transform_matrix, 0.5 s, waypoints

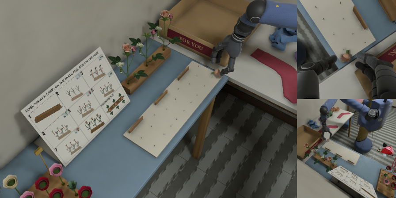R 34 -951 75, 25 -9 -96, -7 -99 8, 55, tips 0 -39 177, 15 38 178, -15 38 178. Base. Camera 730 -60 1183, -22 -58 -78, -94 35 0
matrix: 0.966 -0.070 0.247 0.034 -0.048 -0.994 -0.093 -0.951 0.252 0.078 -0.964 0.075; gripper: 0.055; thumb: 0.000 -0.039 0.177; index: 0.015 0.038 0.178; middle: -0.015 0.038 0.178
base: 0.000 0.000 0.000

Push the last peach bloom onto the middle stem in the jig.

matrix: 0.966 -0.070 0.247 0.033 -0.047 -0.994 -0.095 -0.951 0.252 0.080 -0.964 0.039; thumb: 0.000 -0.040 0.177; index: 0.015 0.038 0.179; middle: -0.015 0.039 0.178
base: 0.000 0.000 0.001
